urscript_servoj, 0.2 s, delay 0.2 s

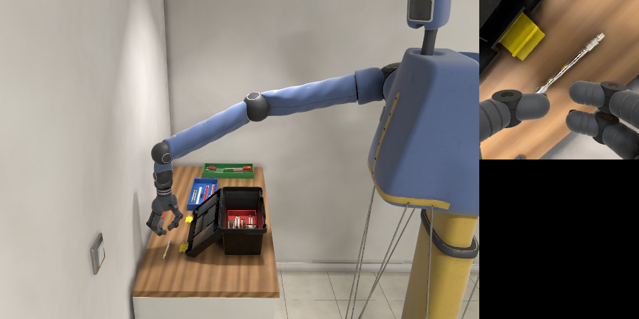R joints 79 2 -108 39 -69 6 82, 975 -8 88, 1 0 -100, 67 75 1, 16, tips 0 -20 158, 15 18 159, -15 18 160. Torso joints 909. Base. Camera 475 1442 1061, 12 -91 -39, -99 -14 1
servoj([1.3721, 0.0326, -1.8768, 0.6835, -1.2061, 0.0998, 1.4306])
rq_move(229)
set_thumb([0.000, -0.020, 0.158])
set_index([0.015, 0.018, 0.159])
set_middle([-0.015, 0.018, 0.160])
set_torso([0.909])
set_base([0.000, 0.000, 0.0000])

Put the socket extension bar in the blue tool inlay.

servoj([1.3213, -0.0051, -1.7355, 0.5999, -1.2651, -0.0194, 1.8971])
rq_move(234)
set_thumb([0.000, -0.018, 0.158])
set_index([0.015, 0.016, 0.159])
set_middle([-0.015, 0.017, 0.160])
set_base([0.000, 0.000, 0.0001])
